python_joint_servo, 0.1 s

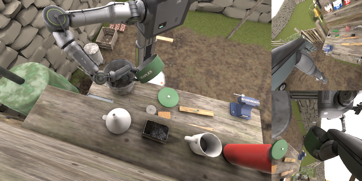R joints -35 108 116 8 57 -5, 403 -408 398, 62 58 -52, -56 80 23, 0, tips 21 50 146, 25 65 149, 4 62 148, -15 61 145, -33 73 129. L joints 20 145 113 134 -55 23, 449 406 741, 0 0 -100, -100 0 0, 114, tips 18 13 147, 25 -124 148, 5 -124 149, -15 -125 145, -33 -123 122. Torso joints 929. Camera 738 -604 1109, -35 19 -92, 48 87 -1
right.servo_j([-0.613, 1.890, 2.023, 0.145, 0.998, -0.088])
right.gripper.move(0.000)
right.move_thumb(0.021, 0.050, 0.146)
right.move_index(0.025, 0.065, 0.149)
right.move_middle(0.004, 0.062, 0.148)
right.move_ring(-0.015, 0.061, 0.145)
right.move_little(-0.033, 0.073, 0.129)
left.servo_j([0.354, 2.523, 1.974, 2.339, -0.964, 0.406])
left.gripper.move(0.114)
left.move_thumb(0.018, 0.013, 0.147)
left.move_index(0.025, -0.124, 0.148)
left.move_middle(0.005, -0.124, 0.149)
left.move_ring(-0.015, -0.125, 0.145)
left.move_little(-0.033, -0.123, 0.122)
torso.move(0.929)

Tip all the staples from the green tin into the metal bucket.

right.servo_j([-0.622, 1.777, 1.935, 0.006, 1.183, -0.294])
right.move_thumb(0.014, 0.087, 0.124)
right.move_index(0.022, 0.037, 0.134)
right.move_middle(0.006, 0.050, 0.142)
right.move_ring(-0.013, 0.052, 0.140)
right.move_little(-0.034, 0.073, 0.129)
left.servo_j([0.355, 2.523, 1.975, 2.338, -0.964, 0.407])
